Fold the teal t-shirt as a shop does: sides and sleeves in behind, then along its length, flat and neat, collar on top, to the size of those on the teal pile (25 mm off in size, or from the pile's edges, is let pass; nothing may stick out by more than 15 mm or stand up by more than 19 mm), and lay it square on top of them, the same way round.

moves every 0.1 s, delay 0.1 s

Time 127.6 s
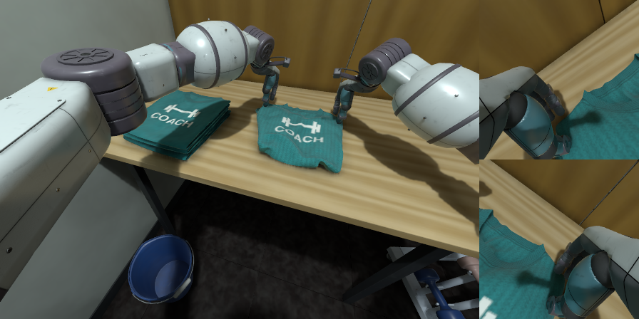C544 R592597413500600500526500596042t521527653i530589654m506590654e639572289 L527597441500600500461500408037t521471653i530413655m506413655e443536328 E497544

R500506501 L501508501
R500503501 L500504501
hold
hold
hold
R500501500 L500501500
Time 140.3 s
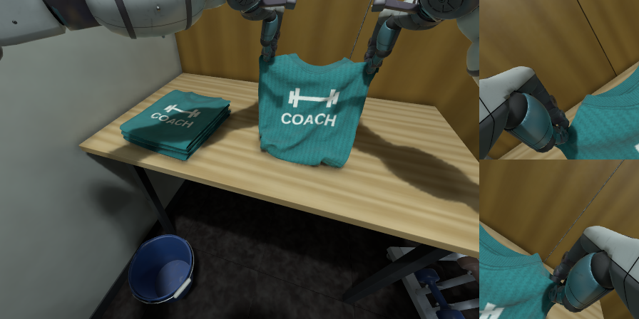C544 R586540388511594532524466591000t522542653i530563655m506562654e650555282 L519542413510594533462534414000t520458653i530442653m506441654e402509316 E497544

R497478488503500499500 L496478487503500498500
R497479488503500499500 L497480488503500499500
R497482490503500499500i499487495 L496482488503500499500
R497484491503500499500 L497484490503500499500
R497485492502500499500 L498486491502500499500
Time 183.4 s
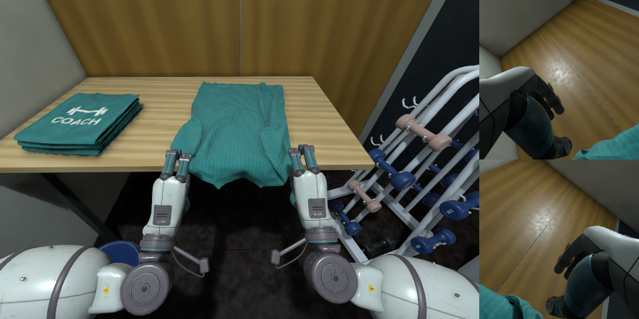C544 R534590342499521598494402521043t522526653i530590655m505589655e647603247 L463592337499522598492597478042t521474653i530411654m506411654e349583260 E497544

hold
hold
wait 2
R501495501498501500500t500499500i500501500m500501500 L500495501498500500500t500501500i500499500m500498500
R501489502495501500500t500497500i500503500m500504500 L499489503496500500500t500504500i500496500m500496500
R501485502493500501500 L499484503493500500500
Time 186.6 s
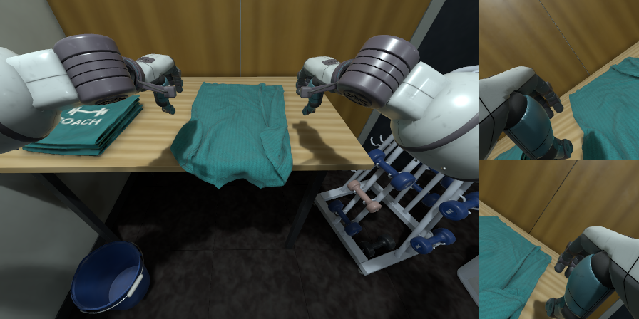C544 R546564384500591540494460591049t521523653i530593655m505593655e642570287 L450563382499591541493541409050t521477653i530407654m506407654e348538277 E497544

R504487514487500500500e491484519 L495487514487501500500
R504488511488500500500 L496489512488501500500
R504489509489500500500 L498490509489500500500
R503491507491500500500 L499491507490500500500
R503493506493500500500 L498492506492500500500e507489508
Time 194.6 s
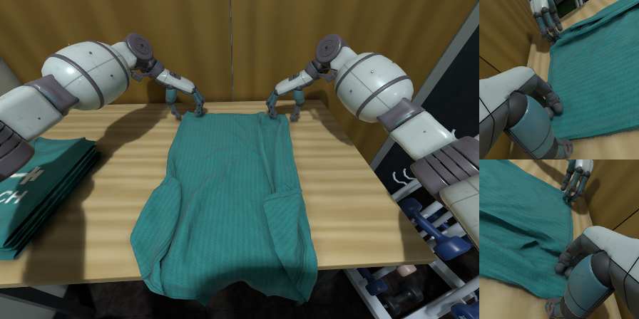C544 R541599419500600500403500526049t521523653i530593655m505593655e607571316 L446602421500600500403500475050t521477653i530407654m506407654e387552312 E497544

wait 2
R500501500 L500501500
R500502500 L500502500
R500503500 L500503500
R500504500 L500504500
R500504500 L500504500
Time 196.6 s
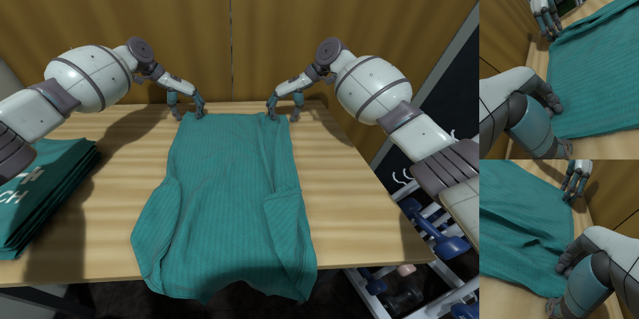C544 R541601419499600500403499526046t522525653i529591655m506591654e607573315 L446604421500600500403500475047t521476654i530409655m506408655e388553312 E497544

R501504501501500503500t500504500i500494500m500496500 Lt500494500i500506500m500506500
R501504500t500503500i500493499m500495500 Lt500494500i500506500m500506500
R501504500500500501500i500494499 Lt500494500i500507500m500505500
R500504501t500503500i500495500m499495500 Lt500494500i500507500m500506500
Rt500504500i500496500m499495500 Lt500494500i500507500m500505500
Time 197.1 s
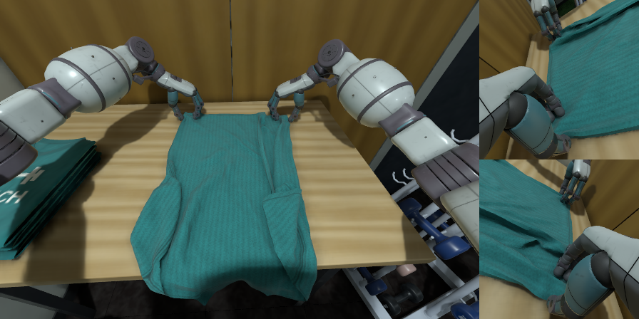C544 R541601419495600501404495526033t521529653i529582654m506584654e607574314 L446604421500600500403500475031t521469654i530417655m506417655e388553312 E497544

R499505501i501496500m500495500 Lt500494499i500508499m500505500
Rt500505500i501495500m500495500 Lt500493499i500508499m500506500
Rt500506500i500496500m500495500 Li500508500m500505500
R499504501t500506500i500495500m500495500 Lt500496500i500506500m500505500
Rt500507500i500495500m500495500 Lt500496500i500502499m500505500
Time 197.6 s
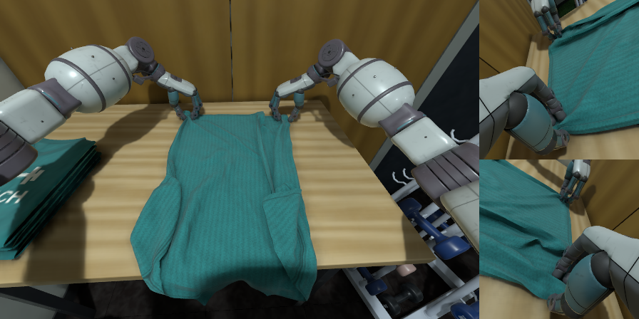C544 R541601419496600501404496526025t521531654i530576655m506577654e607574315 L446604421500600500403501475014t521460653i530425655m506425655e388553312 E497544

Rt500507500i500495500m500495500 Lt500496500m500506500
R499505501t500508499i500495500m500495500 Lt500495500m500506500
Rt500508499i500495500m500495500 Lt500495500m500506500
Rt500508499i500494500m500495500 Lt500495500m500506500
R500504501i500494500m500494500 Lt500495500m500506500
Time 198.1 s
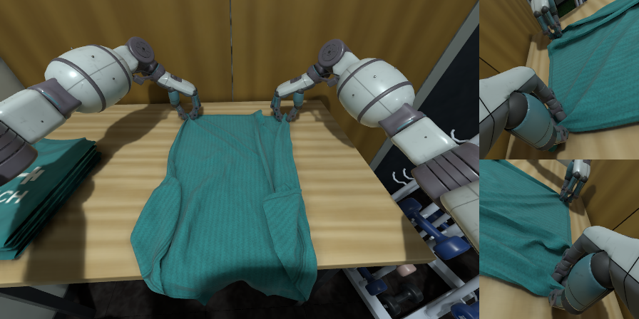C544 R541601419496600501404495526011t521538654i530569655m506570655e607574315 L446604421500600500403500475004t521455653i530427654m506433655e388553312 E497544

R500504501t500506500i500493499m500494500 Lt500494499m500500499
Rt500505500m500494500 Lt500496499m500502499
R501505501t500505500 Lt501491497i500505499m501504498
Rt500507499 Lt501485495i500509497m501507498
Ri499495498m500497498 Lt502480493i500512496m501509497
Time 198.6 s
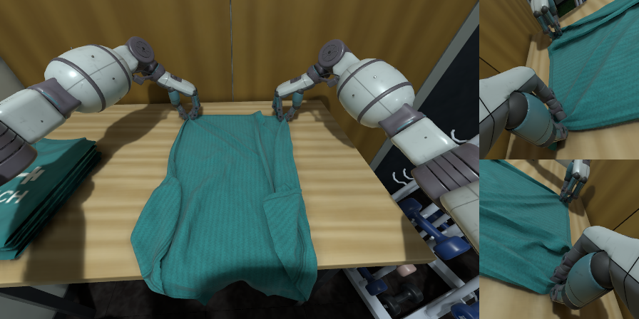C544 R541601419495600502404495526000t521545654i530564655m505562655e608574314 L446604421500600500403500475001t522453654i530427655m506435655e388553312 E497544

Rt501513496i499490496m501495497
R500505501t502519494i499485495m501493497
Rt502520493i499485494m501493497
hold
L499505500
hold
L499505501
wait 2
R500502501500500500500 L498502500
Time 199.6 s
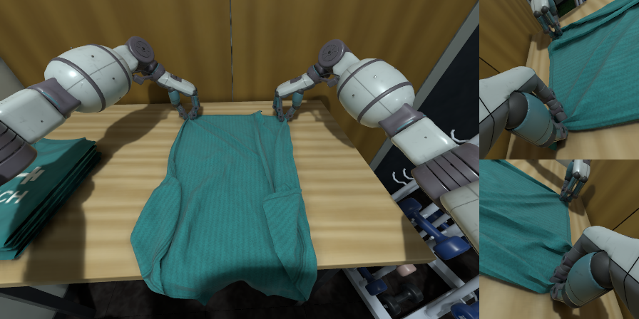C544 R541601419495600501404495526000t521546654i530563655m506560655e607574314 L446604421500600501403500475000t522453654i530429654m506435655e388553312 E497544

R500499501501500499500 L498499500
R499495501i499485494 L498495500
R499492500502500498500 L497491500
R499489500502500497500 L497488499500499500500
R500488500503500498500 L497488499
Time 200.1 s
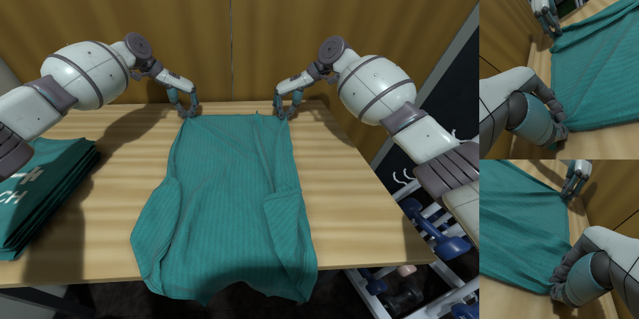C544 R541598419499600504403498526000t521546654i531562655m506560655e608573314 L445600420500600500403500474000t522453654i530429654m506435656e387552311 E497544

R500488500504500499500 L497488499503500500500
R500489500504500500500 L496488498505500500500
R499489501504500500500 L495488498505500501500
R500489501505500500500 L495489498505500501500
R501491502505500500500 L496490499505500500500
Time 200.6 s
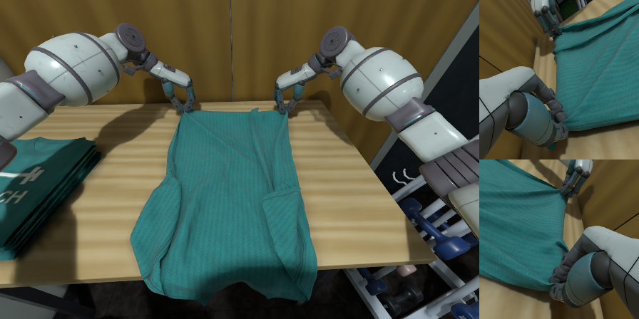C544 R541591420499599512403496525000t521546654i532562655m506560655e611571313 L443594420499600508403501474000t522453654i530429654m506435656e381550308 E497544

R501493502504500500500 L495492499504500500500e489496492
R500494502503500501500 L496494499503500500500
R500495501502500501500 L497495499503500500500
R500498501501500500500 L499498500
L499500500
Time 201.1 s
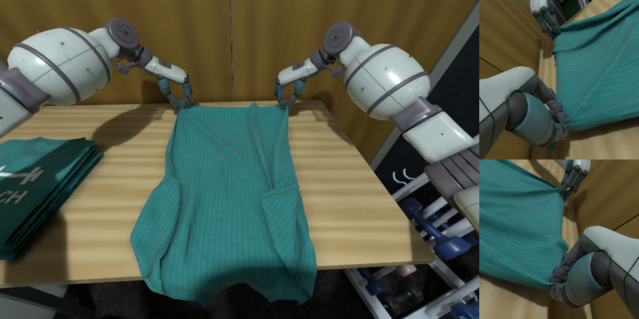C544 R541588421499599517403494525000t521546654i532562655m506560655e612571313 L441590420499599514403503474000t522453654i530429654m506435656e377549306 E497544

hold
hold
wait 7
R501496499501500500500 L500496500501500500500
R501492498 L500492499
R501489498502500500500 L500488497502500500500
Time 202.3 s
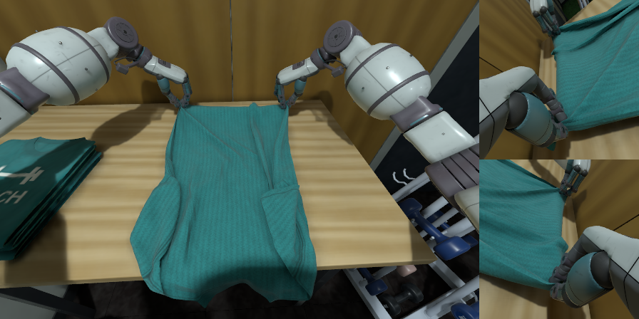C544 R541587420499598518403494525000t521546654i532562655m506560654e612571312 L441589420499599514403503474000t522453654i530429654m506435656e377548305 E497544

R501487498502500500500 L500487497502499500500
R502486497502500500500 L500486497503499500500
R502485497502500500500 L501485496503500500500
R502484496502500500500e507493498 L501483495503500500500
R502482496502500500500e508492497 L501482495503499500500e491491494
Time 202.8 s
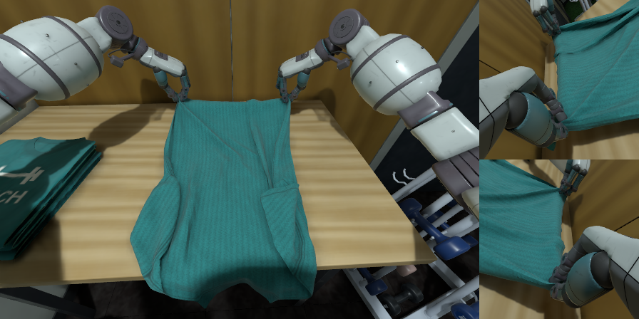C544 R542579419499598522403493525000t521546654i532562655m506560654e615568312 L442581418499598520404504474000t522453654i530429654m506435656e373546303 E497544

R503481495503501500500 L500481494503499500500e490490492
R502480494503500500500 L501480493504499500500
R503479494503500500500 L501479493504499500500
R504479494503500500500 L501479492504500500500
R504478494504500500500 L501478491504499499500
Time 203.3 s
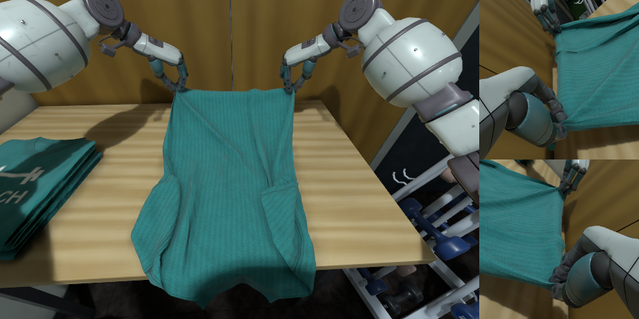C544 R544568416499596528404492525000t521546654i532562655m506560655e619565310 L442570415498596527404506472000t522453654i530429654m506435656e368542299 E497544

R503476493504500501500 L502477490504499499500
R504472490504500501500 L502474488505499500500e488490489
R506470489505500500500 L503472485505499500500e487488488
R506472489506500500500 L503472484505499500500
R505478490506500500500 L503477486505499499500
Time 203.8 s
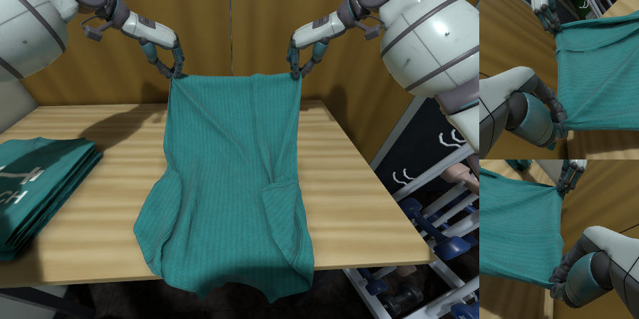C544 R546553411498593537404489524000t521546654i532563655m506560655e624561308 L444556408498593536405509471000t522453654i530429654m506435656e362537293 E497544

R503489496504500500500 L501487492505499499500
R500499502503500500500 L499496499504499500500
R497509509502500500500 L497507507
R496516514 L495515513501500500500
R494521519501500500500 L494521518501500500500
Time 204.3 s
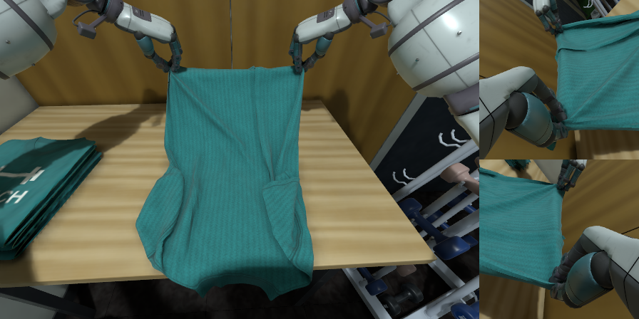C544 R546553413498591542404487523000t521546654i532563655m506560655e624563307 L443555409498591541405511470000t522452654i530429654m506435656e360539291 E497544

R493524521502500500500 L493524521502500500500e505509505
R493525521 L493525521e505509504
R493524520501500500500 L492524519
R494521517 L493522517501499500500
R495521514501500500500 L494521515
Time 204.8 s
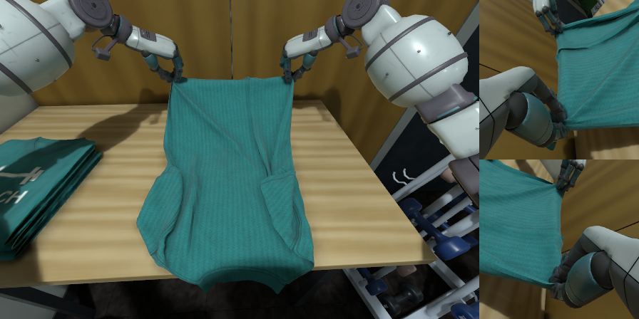C544 R542566424498590543404487523000t521546654i532563655m506560655e617568310 L439568419498590543405512470000t522452654i530429654m506435656e363544294 E497544

R496519513e494505502 L495519513501500500500
R496518513e494504502 L495518512
R495517512 L495517512
R495518511 L496518511
R496517510 L496517510
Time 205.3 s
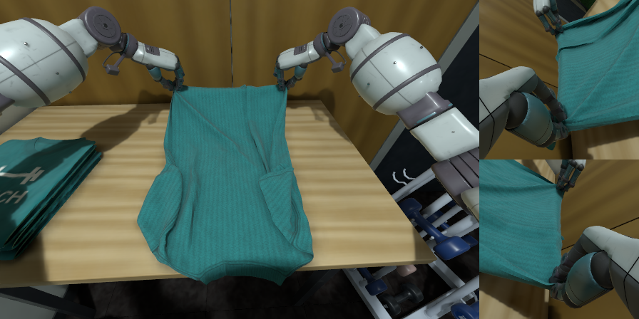C544 R539576431498590544404486523000t521546654i532563655m506560655e613571312 L437578426498590543405512471000t522452654i530429654m506435656e367549297 E497544

R497516509 L496515509
R497514508 L496514508e504503503
R497513507 L497514508
R498512507 L497512507
R498511506 L498512506
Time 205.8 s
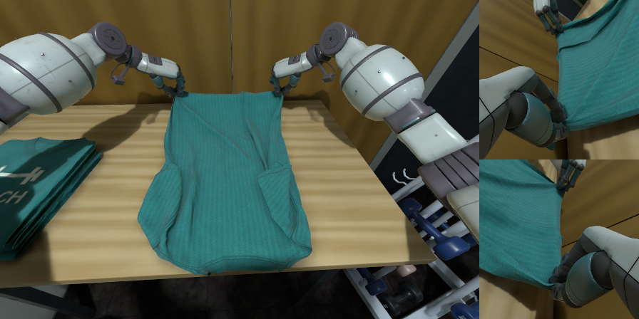C544 R538584436498590544404486523000t521546654i532563655m506560655e609573314 L435586431498590544405512471000t522452654i530429654m506435656e370552299 E497544

R498510505 L498509505
R498508504 L498508504
hold
R500501501
L500500500
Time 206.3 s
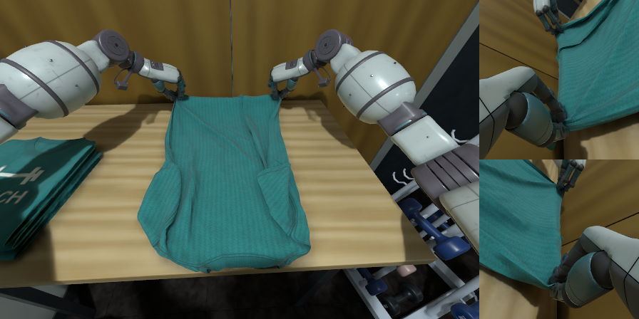C544 R537588438498590544404486523000t521546654i532563655m506560655e607574314 L434590432498590544405512471000t522452654i530429654m506435656e371554300 E497544

hold
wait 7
R499502502 L499502502
R498504504499500500500 L498504504499500500500
R496507505 L497507506
R494508506498500500500 L495509507498499500500
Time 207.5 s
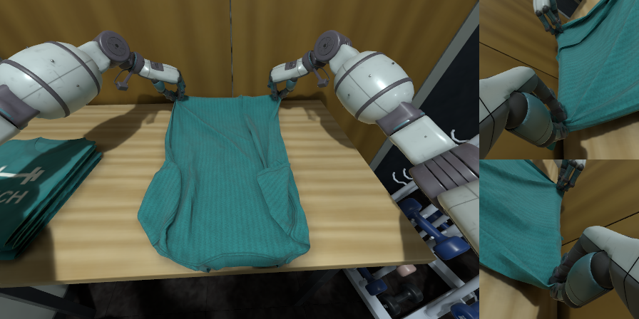C544 R536589439498590543404487523000t521546654i532563655m506560655e606575315 L434591433498590543405512470000t522452654i530429654m506435656e372555301 E497544

R494510507 L494510507498499501500
R493509507498500499500 L494510507498500501500
R494510506496500499500 L494511507496500500500
R493509506495500500500 L493511507495500500500
R493510506495500500500 L493510506495500500500
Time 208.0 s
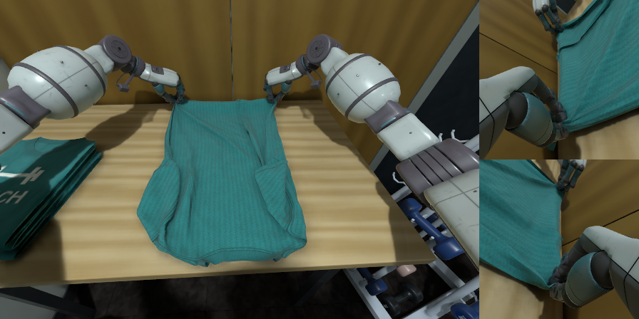C544 R533594442498593538404488524000t521546654i532563655m506560654e599573319 L430597437498593538405510469000t522452654i530429654m506435656e378556305 E497544

R493509504495500500500 L494509504496500500500
R494507503496500499500 L495508503496499500500
R495505502 L496506502497500500500
R497503501499500500500
hold
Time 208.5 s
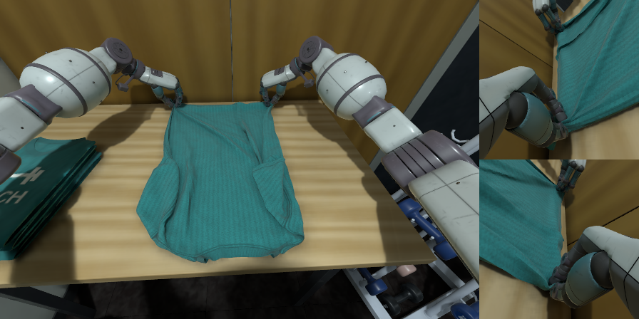C544 R530598444499595531403491524000t521546654i532562655m506560654e593572322 L428601438498595531405509469000t522452654i530429654m506435656e382556308 E497544

L499500500
L499500500
hold
hold
Rt502516494i498490496m500498498 Lt501484494i499507497m500506496
Rt501500498i498506500m500512500 Lt500500498i499495500m500492499
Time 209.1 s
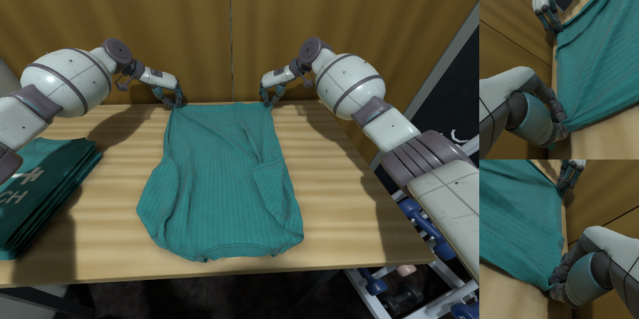C544 R530599444498595531403490524000t521546654i531563655m506560654e593572322 L428601438498595531405508469000t521452654i530429654m506435656e382556308 E497544

Rt500483500i499523501m500530503 Lt500518500i500482501m500480499
Rt501476500i499527500m500532502 Lt500525500i500479500m501475500
Rm500519499 Lt500522500i500484500m500482499
Rt500490500i500511499 Lt500511500i500493500m500490499
hold
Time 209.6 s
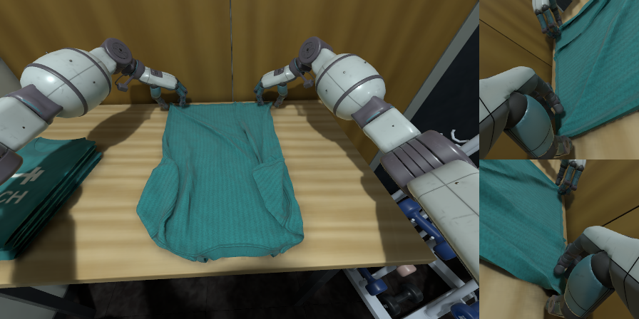C544 R530599444498595531403490524048t522524653i530591655m506593655e593572322 L427601438498595531405508469048t521476653i530407654m506408654e382556308 E497544

Lt500501500m500499500
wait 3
R500499500
L500499500
R500499500
R501499500 L500498500e499496501
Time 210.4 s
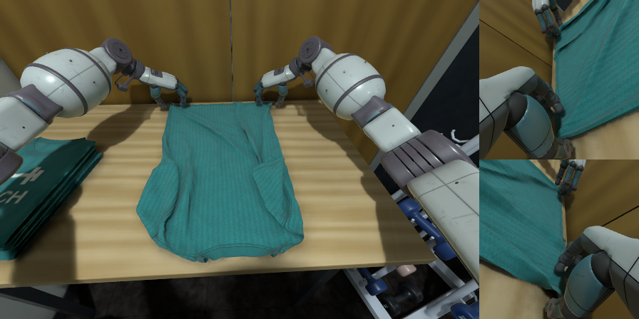C544 R530598444498595531403490524050t521522653i530593655m506593654e593572322 L428601438498595531405508469050t521477653i530407655m506407654e382556308 E497544

R501498500 L499498500e498495500
R501497500 L498498500
R501497500 L499498500
R501497500 L499496500
R501497500 L499496500
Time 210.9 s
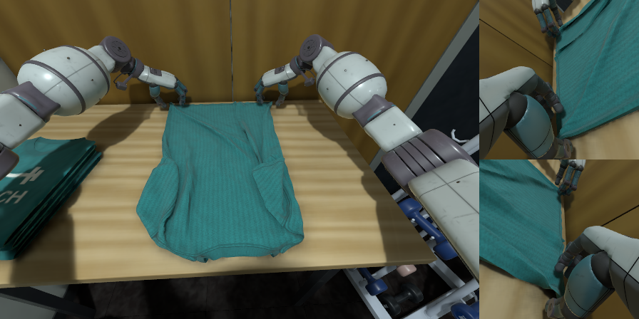C544 R530597444498595531403490524050t521522653i530593655m506593654e593571322 L427600438498595531405508469050t521477653i530407655m506407654e381554308 E497544

R501495500 L499494500
R501493499 L499492499
R502490498 L499489498
R502486498e505492501 L499487497
R501482496e506490500 L500483495
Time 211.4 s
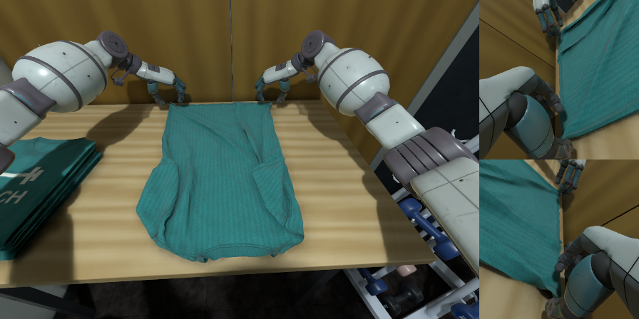C544 R531593443498595531403490524050t521522653i530593655m506593654e595569322 L426595438498595531405508469050t521477653i530407655m506407654e380552307 E497544

R500479493 L500480493
R500478490 L500478491
R501479489 L500479489
R501484492 L501484491
hold
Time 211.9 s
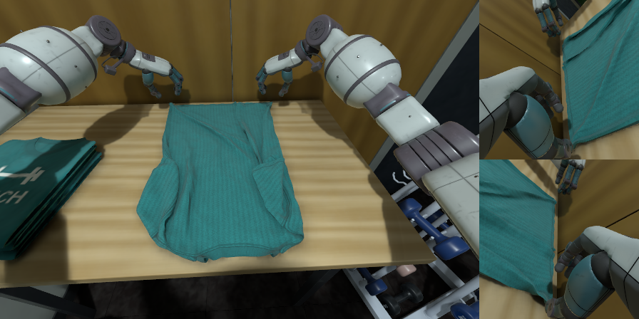C544 R531582439498595531403490524050t521522653i530593655m506593654e599566321 L427584434498595532405508469050t521477653i530407655m506407654e375548304 E497544

L500500499
hold
R500500500
R500497496499500500500 L500498496499500500500
R499495491 L500495490498500500500
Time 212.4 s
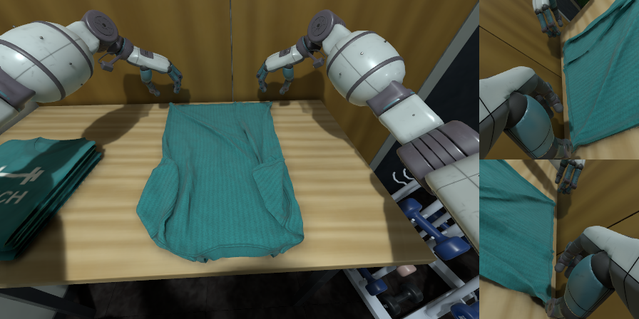C544 R531581438498595531403490524050t521522653i530593655m506593654e599566321 L427584433498595531405508469050t521477653i530407655m506407654e375548304 E497544

R498494485498501500500 L500493484498500500500
R498493481497501500500 L501491479497500500500e485494489
R498491478496501500500 L501490475496500499500e483493487
R497490475496500500500 L502489472496500499500e482494485
R497490472496500500500 L501489469496500500500
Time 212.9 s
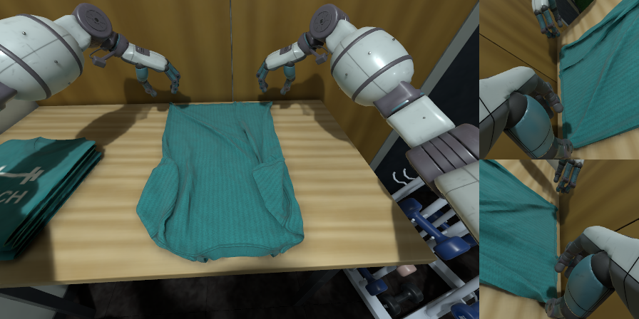C544 R530577428499596526404492526050t521522653i530593655m506593654e605567318 L427579422498596526406507468050t521477653i530407655m506407654e367545297 E497544

R497490469495501500500e515499492 L501489466495501500500
R496490467494501500500e515498492 L502490464495501499500
R496491466494501500500e515499492 L503490462494500499500
R495492464494500500500 L503492461494500499500
R496493463494500500500 L503493459494500499500
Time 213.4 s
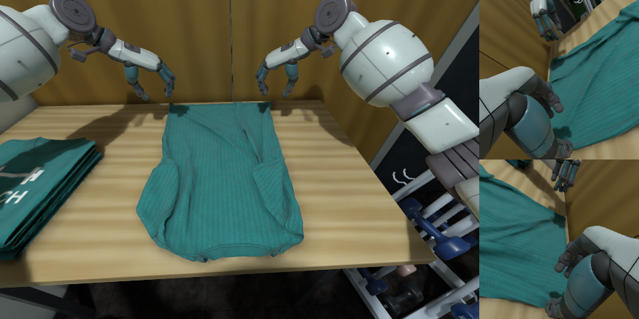C544 R528572410500598518404495528050t522522653i530593655m506593654e613567313 L428573402499598518406505467050t521477653i530407655m506407654e356543287 E497544

R496494462494501501500 L504494458493500499500e484495481
R495497461493501500500 L504496457493501499500e484494480
R495498461494501500500 L505498456494501500500
R495500461496501500500 L505500456495500500500
R495500460497502501500 L505500457
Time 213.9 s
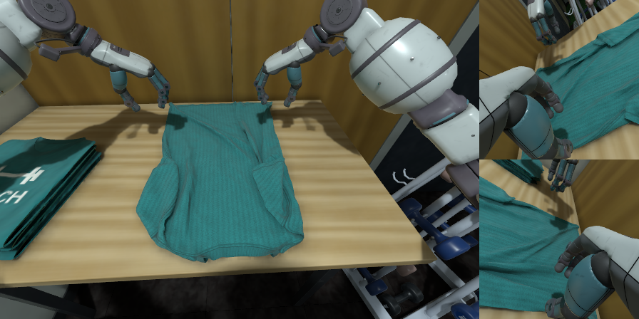C544 R526570389500600509405497530050t521522653i530593655m506593654e621569307 L431571378499600509405502467050t521477653i530407655m506407654e347542275 E497544

R495501460497502501500 L505502457497501499500e484500474
R494502461497502500500 L506503457497501499500e486497476
R495504463497502500500 L505503459497501500500e486498475
R495504464497502500500 L505504461497501500500e487499476
R495504466497502500500e512501489 L506505463497501499500
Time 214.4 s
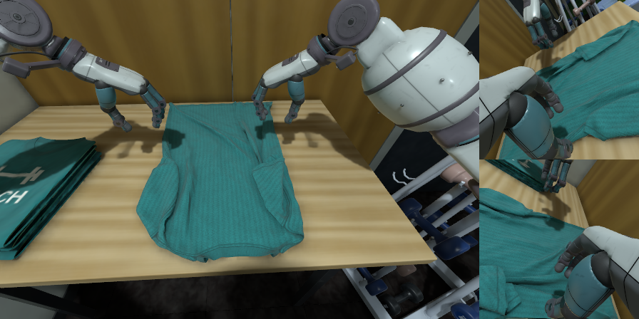C544 R523571367500600505406498534050t522522653i530593655m506593654e629572300 L434572355499600505405501468050t521477653i530407655m506407654e339541261 E497544

R495506468e511501490 L506506465
R496505471498501500500 L505506467498500500500
R496506473497501501500 L505506470497500500500
R497506476498501501500 L505506474
R497506479498501500500 L504506477
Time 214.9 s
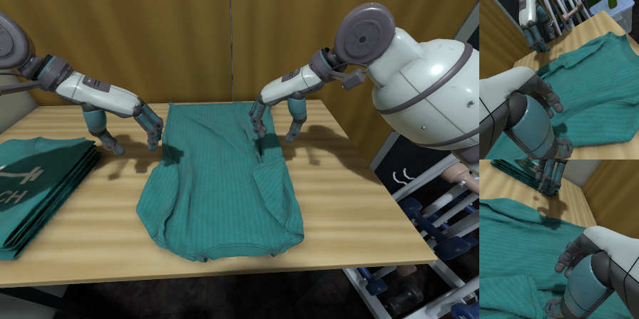C544 R521574350500600501407499537050t522522653i530593655m506593654e634573295 L437575337500600501405500469050t521477653i530407655m506407654e335541250 E497544

R497504482 L503505481498501500500
R498503488499501500500 L502503487
L501502495
hold
hold
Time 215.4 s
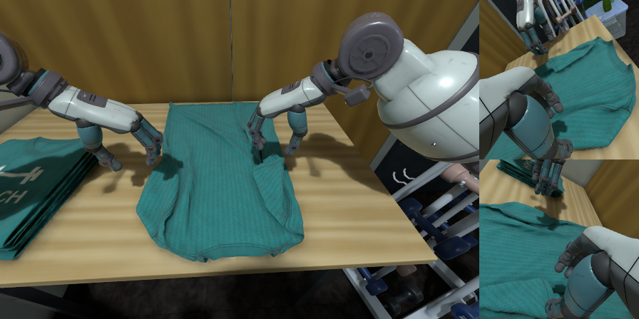C544 R520576344500600500408500538050t521522653i530593655m506593654e635573293 L438577330500600500405500469050t521477653i530407655m506407654e333541247 E497544

R500500500
R499500499500499500500t500505500i500496500m500497500 L500501500t500497500i500503500m500503500
R497501499499497500500t500506500i500495500m500495500 L499504499500501500500t500495500i500505500m500504500
R494502499499495500500t500506500i500495500m500495500 L498507499500503500500i500505500m500504500
R492503499499494500500i500498500m500499500 L497510499500504500500t500498500i500501500m500501500
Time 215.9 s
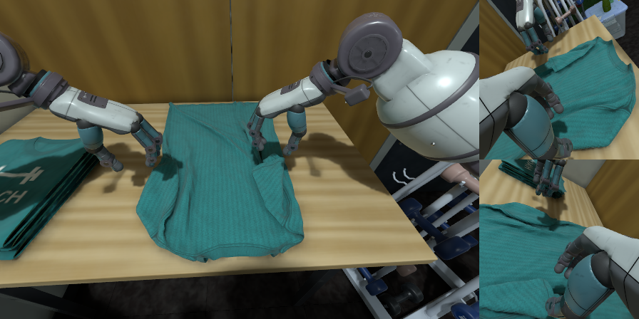C544 R519576344500600499407500536043t522526653i530590655m506590654e634573294 L438578329500600500405500470045t521475653i530409655m506410654e333541247 E497544

R491505498498493500500t500508498i500495499m500498499 L497511499500504500500t500493499i500504499m500502500
R490507497498492500500t500501500i500499500m500499500 L497512499500505500500t500499500i500501500
R491508498498491501500t500498500 L497514499500505500500t500497500i500503500e500501499
R491510498498490501500 L497515499500506500500t500502501i500499501e499501498
R492513498498490500500 L497515498500506500500
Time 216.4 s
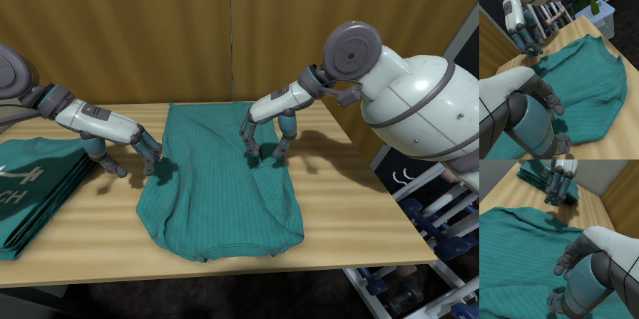C544 R514580342499600496402500521036t522530653i530586655m506587654e629577297 L436585329500600500402500479036t522470653i530414654m506413654e333543246 E497544

R493515498498490500500 L498516499500506500500t500502500i500499500
R494516499498490500500 L498516500501506500500
R495517499498490500500 L499516500500506500500
R497517500498490500500 L500515499500504500500
R498516500498491501500 L500515499
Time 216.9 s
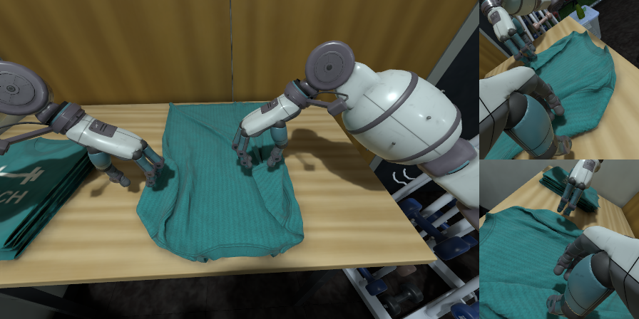C544 R511588341501600493400501501037t522529653i530586655m506587654e624582299 L435594328500600500400500491038t521472653i530413655m506413654e334547247 E497544

R499516500498494501500 L500513500501500500500
R500517499 L500511500
R500516500 L500510500501500500500
R500514500 L500508500
R500510500 L500505500
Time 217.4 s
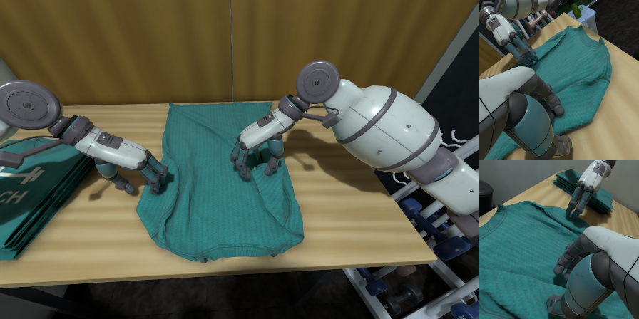C544 R510597341500600490400500494037t522529653i530586655m506587654e624586297 L435600328500600501400500491038t521472653i530413655m506413654e333548246 E497544

hold
hold
L500500500
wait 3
R500501500 L500501500
hold
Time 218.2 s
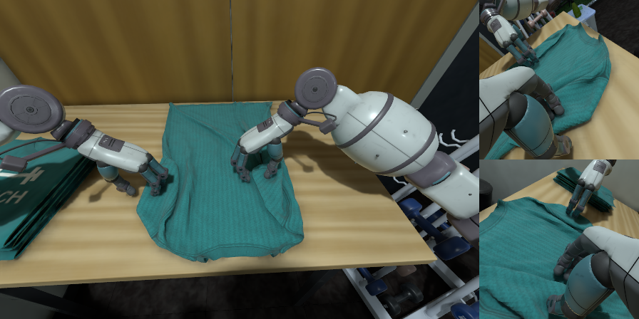C544 R510599341500600491400500494037t522529653i530586655m506587654e624587297 L435601328500600501400500491038t521472653i530413655m506413654e334548246 E497544

hold
R500501500 L500501500
hold
L500501500
hold
R500501500 L500501500
hold
